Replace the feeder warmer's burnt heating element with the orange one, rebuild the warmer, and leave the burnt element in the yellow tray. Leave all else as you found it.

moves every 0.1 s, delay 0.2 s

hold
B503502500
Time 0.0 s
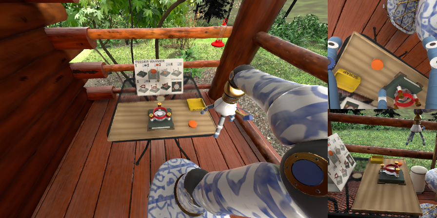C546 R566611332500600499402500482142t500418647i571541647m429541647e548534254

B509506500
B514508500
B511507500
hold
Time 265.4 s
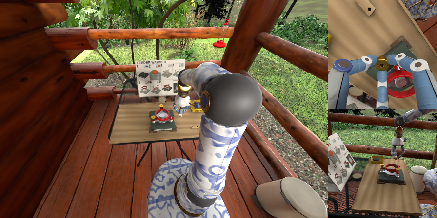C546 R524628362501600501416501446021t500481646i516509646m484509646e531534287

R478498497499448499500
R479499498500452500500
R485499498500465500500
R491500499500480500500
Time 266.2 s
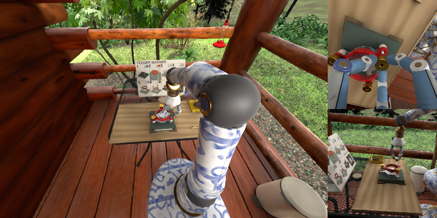C546 R513627361500600500496500400021t500481646i516509646m484509646e530534287

R500502499500501500500
R500504499500502500500
R500505499500503500500
R501505499
R501505499500501500500
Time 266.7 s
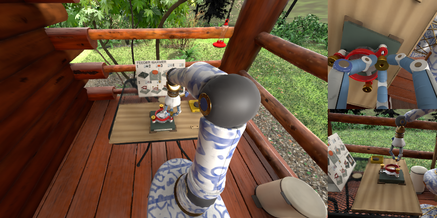C546 R513628361500600501494501400021t500481646i516509646m484509646e530534287

R500505500
R500504500
R500504500
R500505500m509494495
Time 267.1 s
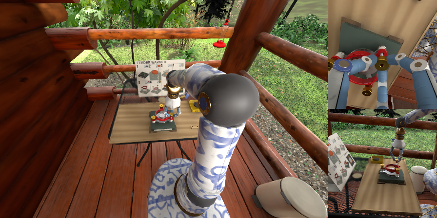C546 R513630361500600500492500400021t500481646i516509646m484509646e530535287

R500505500
R500505500
R500505500
R500505500
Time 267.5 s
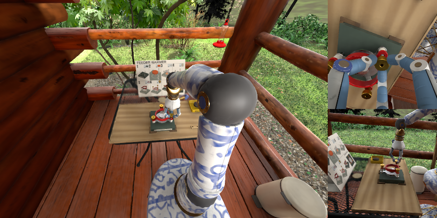C546 R513633360500600500492500400021t500481646i516509646m484509645e530535288

R500504500
R500500500
hold
hold
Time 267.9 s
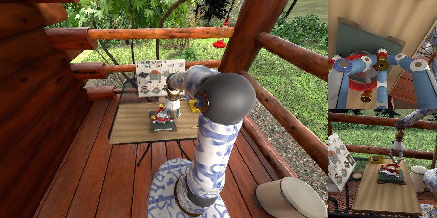C546 R513634361500600501492501400021t500481646i516508646m484509645e529535289

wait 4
R499500500500516500500
R499500500500540500500
R499500500500555501500t500508496m509494496
R500500500500560501500
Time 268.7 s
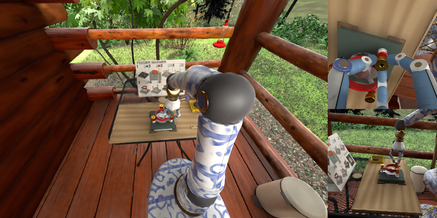C546 R513634361500600500475501403021t500481646i516508646m484509645e529535289

R500500500500561501500
R500500500500561500500
R500500500500561500500
R500500500500560501500
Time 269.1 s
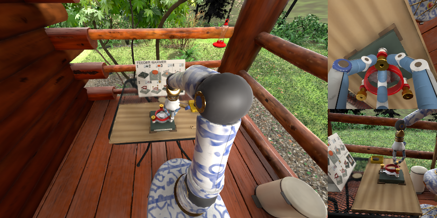C546 R513634361500600500409500458021t500481645i516508646m484509645e528535289

R500500500501560501500
R501500500501560501500
R501500500500560501500
R500500500500561501500
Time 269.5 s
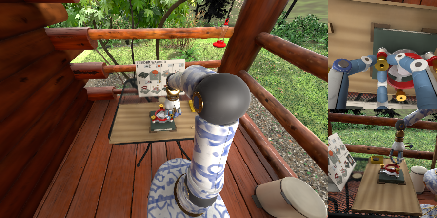C546 R513634361501600501410500544021t500481645i516508646m484509646e527535289

R500500500500561501500
R501500499500560501500
R501500499500560501500
R500500499500560500500
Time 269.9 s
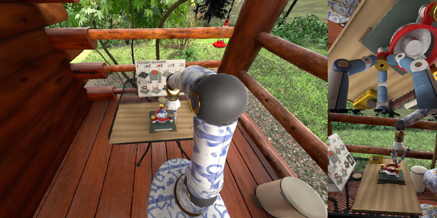C546 R513634361500600500490500599021t500482645i516508646m484510646e526535288

R500500499500561500500
R500500499500561501500i489496495m508492495
R500500499501560501500
R500500499500560501500
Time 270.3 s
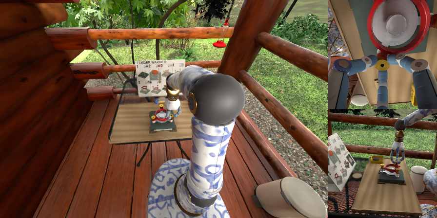C546 R513634361501600500563499577021t500482645i517509646m484510646e525535288

R500500499500561501500
R500500499500561501500m507493496
R500500499500560501500t500503499i495498498m504497498
R500500499500560500500t500501500i500500501m500501500
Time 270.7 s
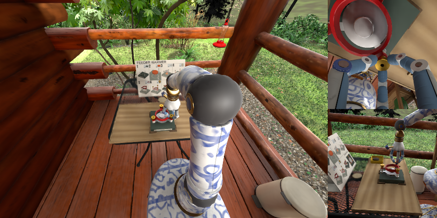C546 R513634361500600500600500499021t500482645i516509646m484509645e524535288

R500499499500529500500t500499500i501501500m499501500
R500498499500481500500t500499500i501501500m498501500
R500498500500450499500t500499499
R500499500500441499500
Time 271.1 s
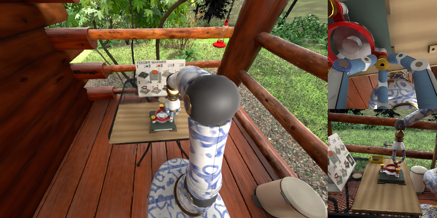C546 R513634361500600500584500446024t500480646i518509647m484511646e523535288

R500499500500440500500
R500499500500439500500
R500500500500439499500
R500500500499440499500i501500499m499500500
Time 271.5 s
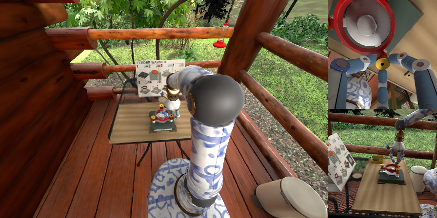C546 R513634361500600501596500529026t500479645i519510646m482511645e524535288

R500500500499440499500t500500501i501501500
R500500500500440499500
R500500500500440499500t500499500
R500500500499439499500t500498501m499501501
